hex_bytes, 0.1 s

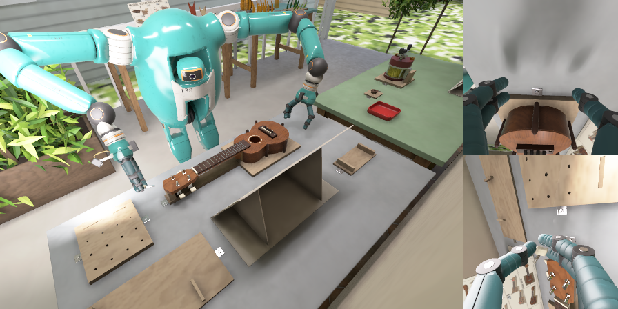R -296 528 436, 38 78 -49, -40 62 67, 7, tips 0 -15 145, 12 5 145, -12 14 147. L 275 589 851, -24 96 -16, 58 1 -81, 89, tips 0 54 145, 12 -53 147, -12 -53 147. Base. Camera 646, -2 68 73, 100 3 0

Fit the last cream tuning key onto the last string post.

7918887B67A080E99DFFF8008008008008008008008008008008008008008008004AA800800800800800800800800800800800800
